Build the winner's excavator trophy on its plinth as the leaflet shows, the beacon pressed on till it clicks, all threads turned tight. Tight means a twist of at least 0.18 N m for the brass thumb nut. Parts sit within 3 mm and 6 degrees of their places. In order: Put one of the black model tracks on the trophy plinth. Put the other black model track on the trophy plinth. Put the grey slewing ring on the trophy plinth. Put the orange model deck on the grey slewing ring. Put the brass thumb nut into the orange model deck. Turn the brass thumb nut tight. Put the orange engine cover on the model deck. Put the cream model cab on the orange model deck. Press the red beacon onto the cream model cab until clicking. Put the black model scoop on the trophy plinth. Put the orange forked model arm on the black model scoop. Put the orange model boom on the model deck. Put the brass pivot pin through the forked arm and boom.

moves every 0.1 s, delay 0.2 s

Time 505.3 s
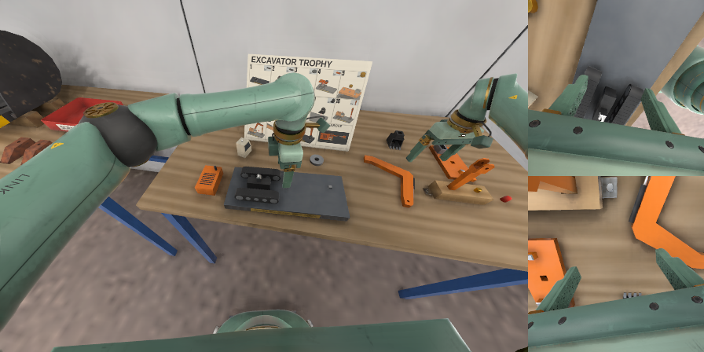C551 R636603351500600500400500495106e618549281 L514595329500600500508500400077e446540302

B522497484
B523497484
B523496483
B523496482
B524496482
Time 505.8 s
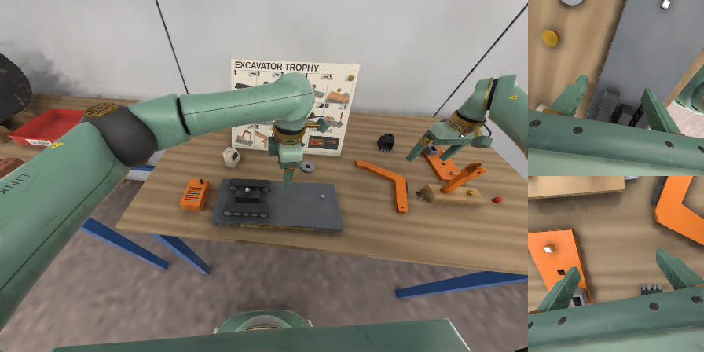C551 R636603351500600500400500495106e618549282 L514595329500600500508500400077e446540303

B524497483
B524497483
B522496484
B521496484
B521497484
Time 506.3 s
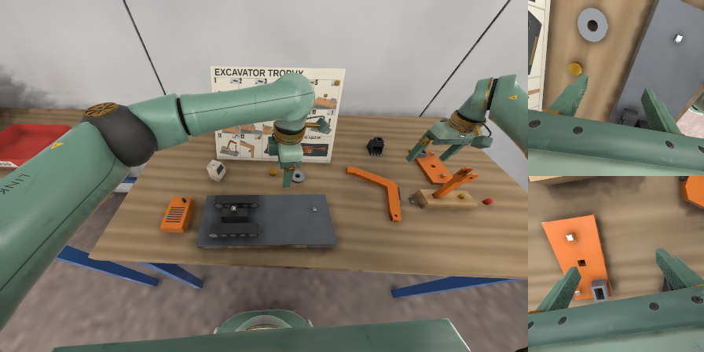C551 R636603351500600500400500495106e618549281 L514595329500600500508500400077e446540302

B519497486
B517497488
B516498489
B514498489
B512498491
